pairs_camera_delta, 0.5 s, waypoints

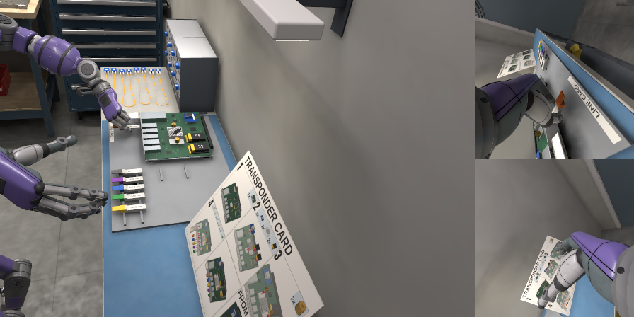R -240 16 589, 68 -13 72, 53 76 -37, 96, tips 15 -12 123, 21 106 124, 4 106 125, -13 107 122. L -387 -113 1337, 52 54 66, -27 -63 73, 5, tips 15 -32 124, 16 -60 125, 6 -44 63, -10 -42 56. Base. Camera 815, 11 -78 -61

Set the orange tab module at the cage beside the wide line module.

R: position x=+0 y=+0 z=+0 | L: position x=+11 y=-1 z=+2 rotation rx=+0.1 ry=-0.1 rz=-0.1 grip=-5 thumb thumb_x=+1 thumb_y=-14 thumb_z=-5 index index_x=+2 index_y=+14 index_z=-5 middle middle_x=+0 middle_y=+0 middle_z=+0 ring ring_x=+0 ring_y=+0 ring_z=+0 | base forward=+0 left=+0 turn_left=+0.0
